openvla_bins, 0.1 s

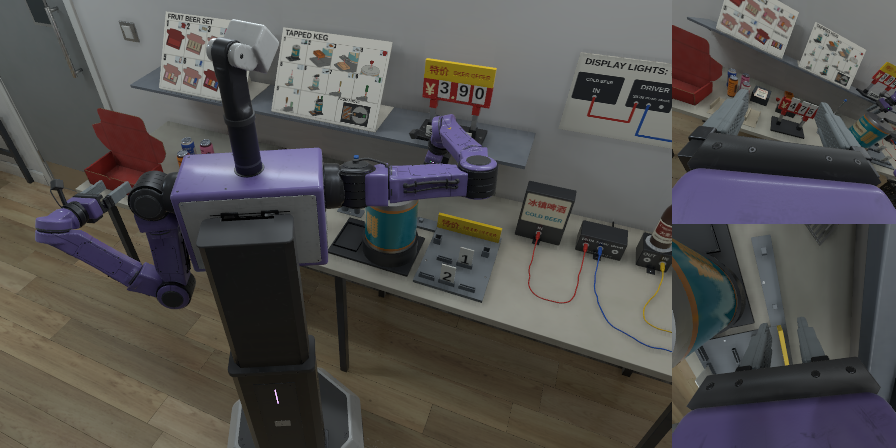R 310 -168 1657, -8 56 82, 40 -74 54, 38. L -626 -103 1396, 39 -57 72, 90 6 -44, 94. Base. Camera 1977, -4 -75 -66

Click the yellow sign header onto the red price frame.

143 139 129 125 125 132 102 128 128 128 128 128 128 255 128 128 128
